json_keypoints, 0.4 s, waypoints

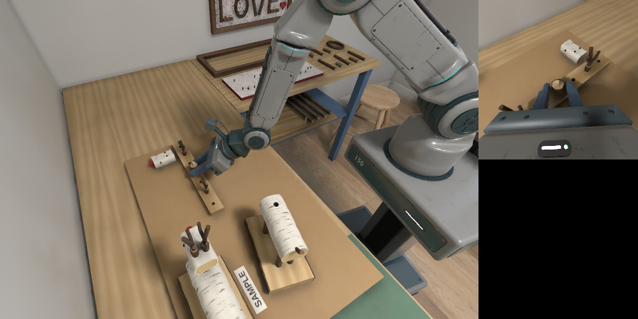R 609 -231 60, 71 -30 -64, -39 -92 0, 33. Camera 656 283 619, -23 -65 -72, -94 33 1
{"arm": {"points": [524.0, -195.0, 136.7, 619.0, -206.6, 59.8, 598.6, -255.0, 59.8]}}

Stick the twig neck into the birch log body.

{"arm": {"points": [528.8, -197.1, 132.5, 624.0, -208.6, 55.7, 603.6, -257.1, 55.7]}}
